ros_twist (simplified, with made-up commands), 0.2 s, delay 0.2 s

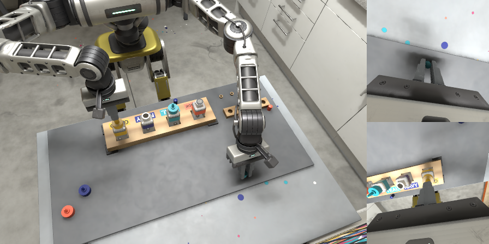R 432 -108 153, 1 1 -100, 1 -100 -1, 0. L 677 230 29, 33 1 -94, 1 -100 0, 14. Base. Camera 869 -47 763, -50 18 -85, 31 95 2

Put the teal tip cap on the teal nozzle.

right_twist: {linear: {x: 0.013, y: -0.011, z: 0.064}, angular: {x: 0.00, y: 0.00, z: 0.00}}
right_gripper: {position: 0.000}
left_twist: {linear: {x: -0.103, y: -0.068, z: 0.144}, angular: {x: 0.00, y: 0.00, z: 0.00}}
left_gripper: {position: 0.009}
cmd_vel: {linear: {x: 0.000, y: 0.000}, angular: {z: 0.00}}
